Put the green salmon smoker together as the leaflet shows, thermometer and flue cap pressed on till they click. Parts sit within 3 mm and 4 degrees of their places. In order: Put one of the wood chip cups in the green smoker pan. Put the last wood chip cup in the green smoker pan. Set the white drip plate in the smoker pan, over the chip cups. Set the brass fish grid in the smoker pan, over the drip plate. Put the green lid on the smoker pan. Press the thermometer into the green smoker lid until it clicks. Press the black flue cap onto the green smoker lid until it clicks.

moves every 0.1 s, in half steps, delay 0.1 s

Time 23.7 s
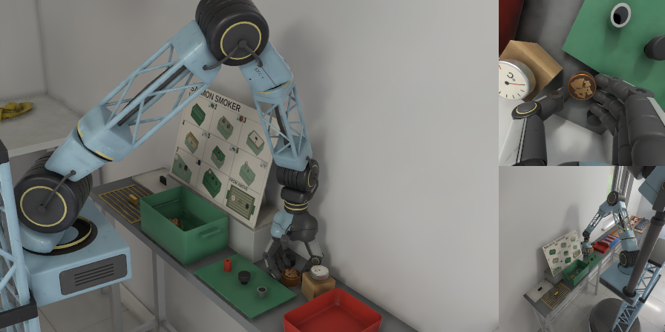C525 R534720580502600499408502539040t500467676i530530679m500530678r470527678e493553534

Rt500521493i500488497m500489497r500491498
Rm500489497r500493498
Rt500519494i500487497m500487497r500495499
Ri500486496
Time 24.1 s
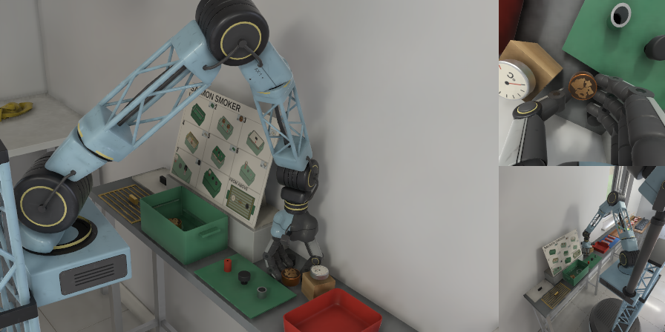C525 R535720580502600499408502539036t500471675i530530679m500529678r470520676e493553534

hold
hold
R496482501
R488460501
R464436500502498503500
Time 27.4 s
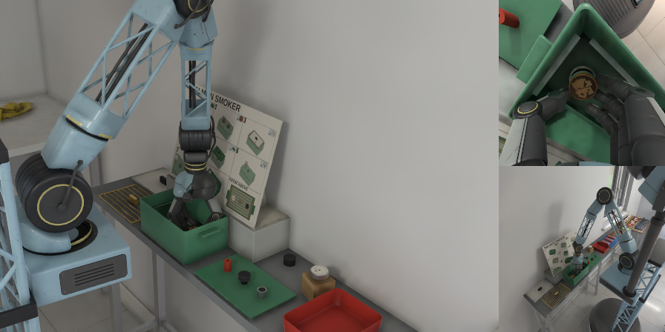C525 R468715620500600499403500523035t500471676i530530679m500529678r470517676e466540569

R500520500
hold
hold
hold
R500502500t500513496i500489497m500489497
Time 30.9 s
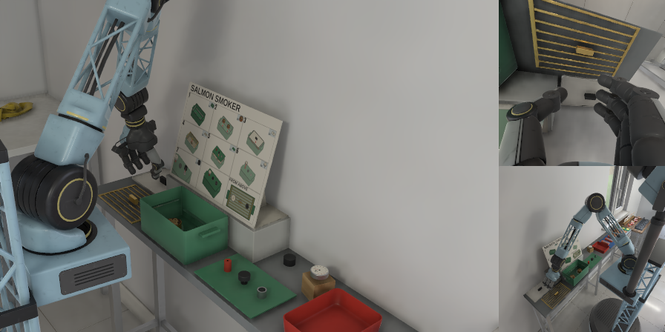C525 R423701688509596527425489566052t500461676i530536678m500536678r470536678e442545600

R526552592488514504500
R535548577487512503500
R531538557488508501500
R522520528
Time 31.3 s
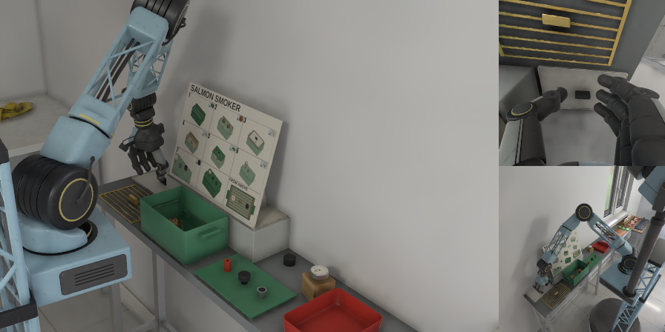C525 R427711706509598517433493574052t500461676i530536678m500536678r470536678e449563616

R509506508500502500500
R502498499
hold
hold
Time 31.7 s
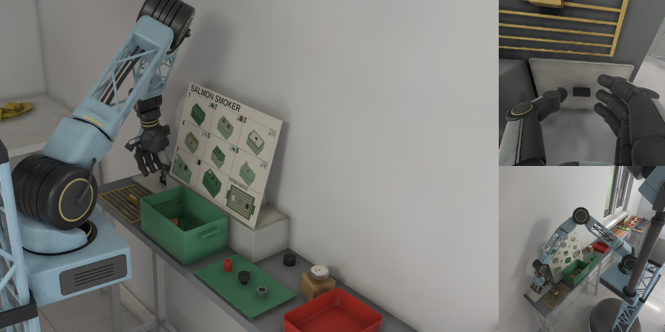C525 R430714710509598515434495575052t500461676i530536678m500536678r470536678e451568619

R510506510498502501500
R521516524493506501500i500499500m500499500
R524528527t500504500i500496500m500496500r500497500
R512534516496502501500t500502500i500499500m500498500r500499501
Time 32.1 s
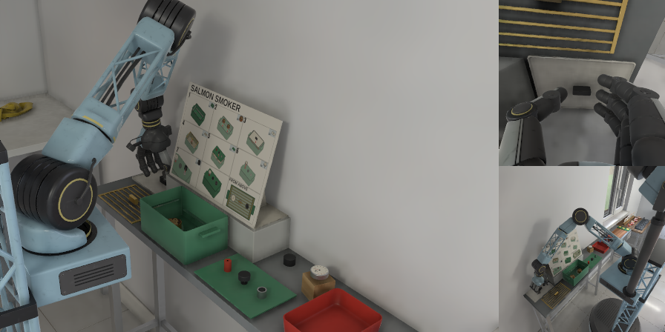C525 R432715712509599513436496576052t500461676i530536678m500536678r470536678e452570621

R501526502t500500501r500501500
Rt500502500i500499500m500498500r500498500
Rt500504499i500497499m500497499
Rt500509498i500495499m500495499r500495499
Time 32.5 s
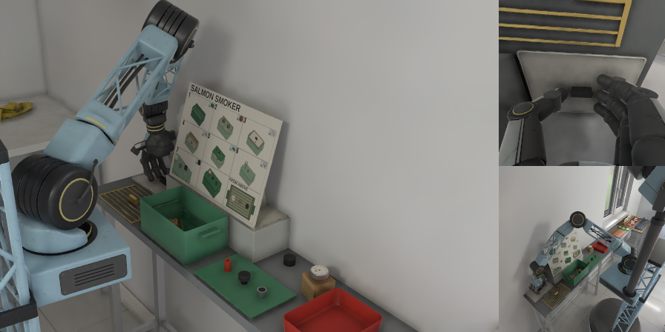C525 R433720714509599511436498577048t500462676i530534678m500534678r470535678e453575624

Rt500511497i500494499m500494499r500494499
Rt500499501i500501501m500501501r500500501
Ri500499501m500501501r500499501
Ri500497501r500496501
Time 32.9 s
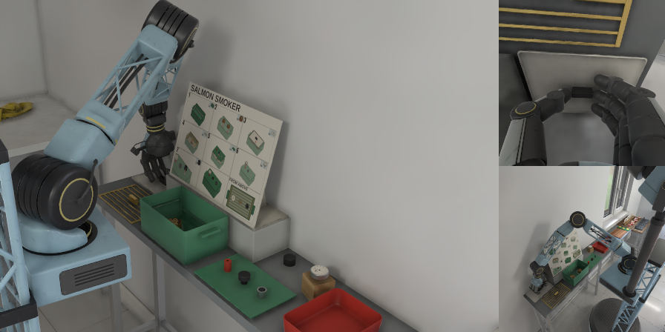C525 R433720714509599511436497577039t500468675i530530678m500531678r470531678e453575623

Ri500495500
Ri500495500r500495500
Ri500495500r500494500
Rt500504499i500499499m500497499r500498499
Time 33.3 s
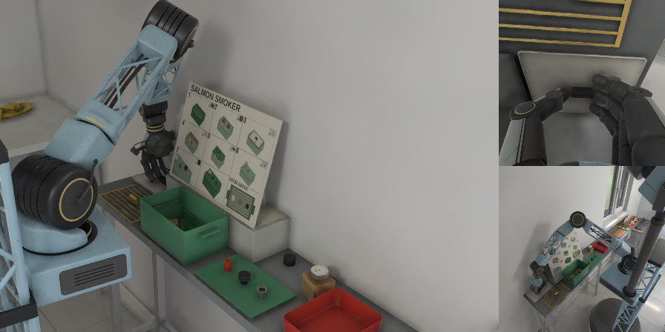C525 R433720714509599511436497577042t500466676i530526678m500531678r470526678e453575623

Rt500510498i500497499m500494499r500496499
Rt500515496i500495498m500491498r500495498
hold
Rt500512497i500495499m500490498r500495499
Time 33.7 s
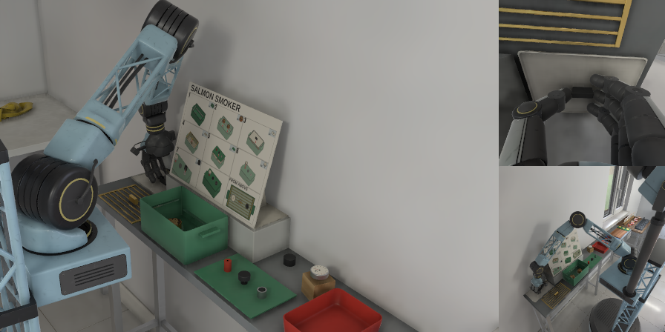C525 R433720714509599511436497577035t500471675i530521677m500530678r470521677e453575624

Rm500489498
Ri500497500
Rm500487497r500498500
Rt500511497i500498500m500486497
hold
R502494499
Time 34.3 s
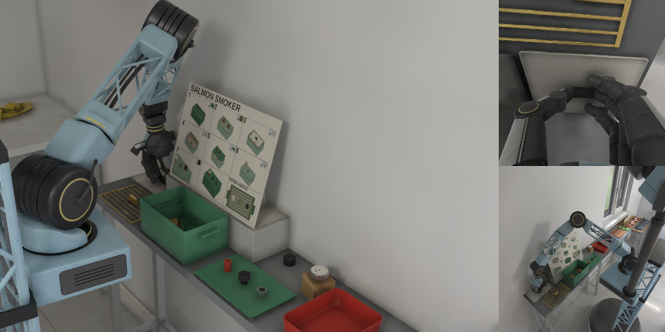C525 R433720714509599511436497577035t500473675i530516676m500531679r470516676e453575623

R499482498
R492466493i500499500m500484497r500498500e500480487
R475452484e492466481
R458440472e480452475
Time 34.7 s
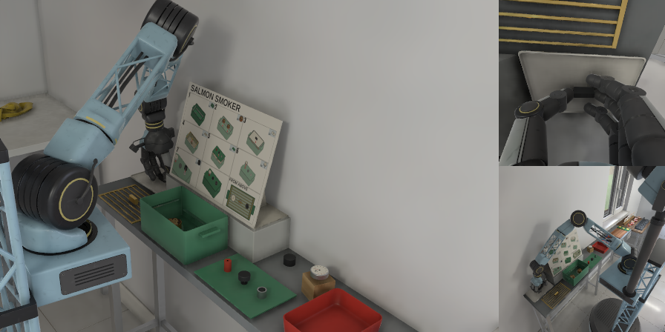C525 R432716713509599511436497577035t500474675i530515676m500532680r470515676e453573622

R436432461t500511497i500499500m500483495e467440470
R425428452500502497500e459434466
R424430445e458434462
R428432440e461436457
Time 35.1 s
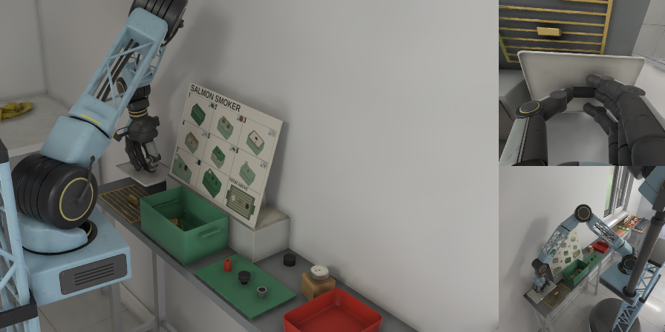C525 R420703705510599511437498578035t500474675i530514676m500532680r470514676e447562616

R442436431e468434449
R463442420e478436439
R493454409e490438429
R522466404
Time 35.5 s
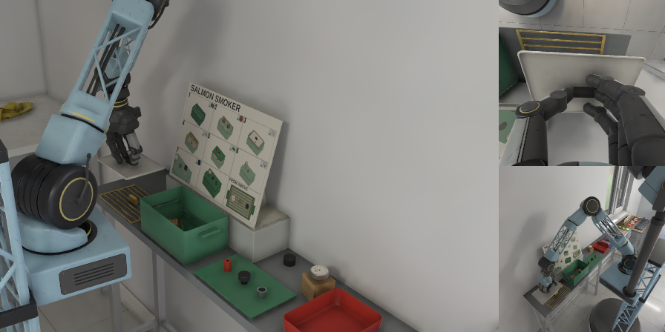C525 R409691691511599512437498578034t500474676i530514676m500532680r470514676e440549606

R547476405
R564484407
R573490408
R577492410
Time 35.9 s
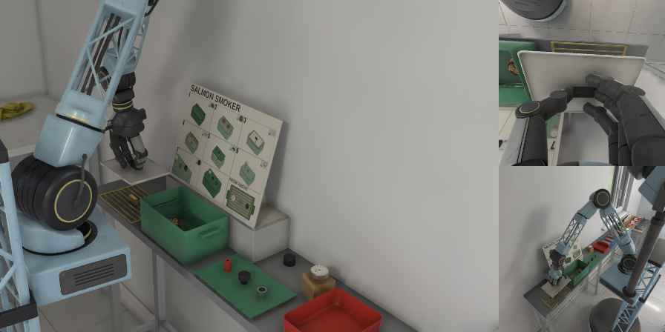C525 R419687672510599512437497577034t500474676i530514676m500532680r470514676e441538590

R575490411i500499500m500482495r500499500
R575490411
R575492411e514474423
R576494413e513478426
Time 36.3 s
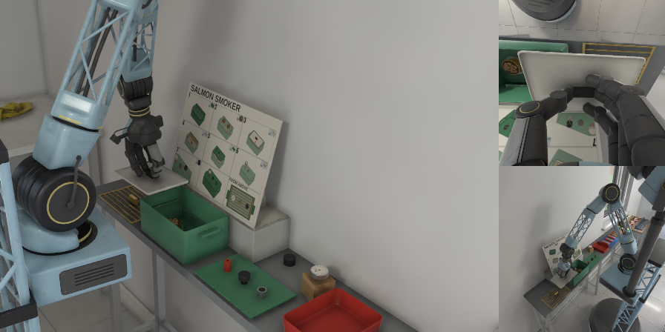C525 R433686654510599512437497578034t500474676i530514676m500531680r470513676e443530575

R576496413
R576496413498498501500
R574498412
R571504419
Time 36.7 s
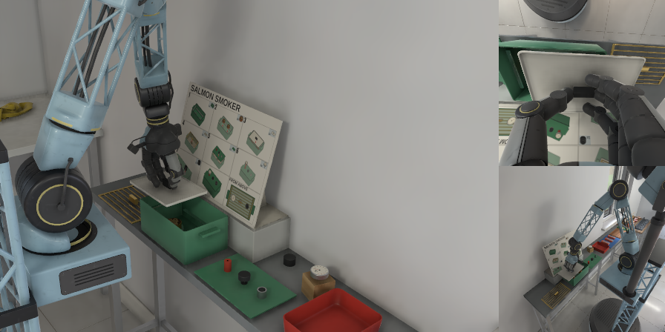C525 R449685637509599512436497577034t500474676i530514676m500531680r470513676e444526560

R553516438
R533522461
R515516483
hold
